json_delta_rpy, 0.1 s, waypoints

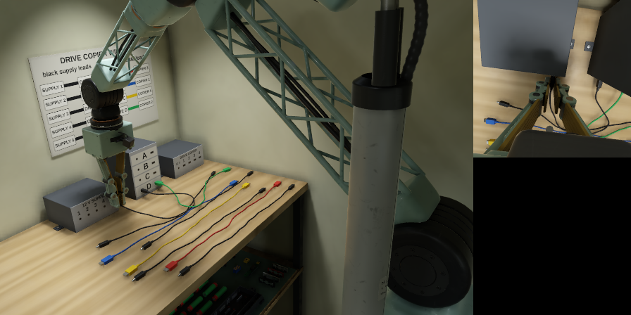R 853 319 60, 5 3 -100, 41 -91 0, 10. Base. Camera -292 537 613, 81 -46 -37, -51 -86 -5

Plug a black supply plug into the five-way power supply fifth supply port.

{"arm": {"position": {"x": 6.5, "y": 3.1, "z": 0.0}, "rotation": {"roll": 0.2, "pitch": -0.5, "yaw": 1.0}, "grip": 0.00}, "base": {"forward": 0.0, "left": 0.1, "turn_left": 0.0}}
